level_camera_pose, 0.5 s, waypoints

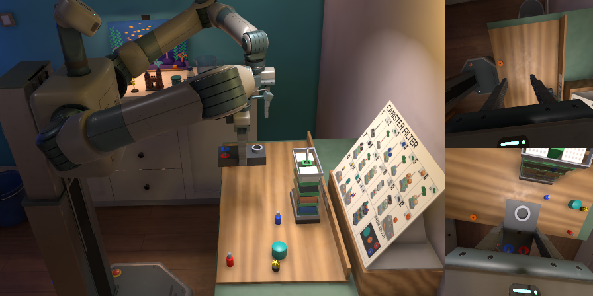R 24 716 1128, 0 100 0, 0 0 -100, 79. L 81 670 1318, 0 100 0, 100 0 -1, 63. Base. Camera 1720, -3 52 85, 100 5 0
R506679532500600500500500400079 L520668579500600500600500499063 B500500500

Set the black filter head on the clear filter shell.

R511670537500600500459500409074
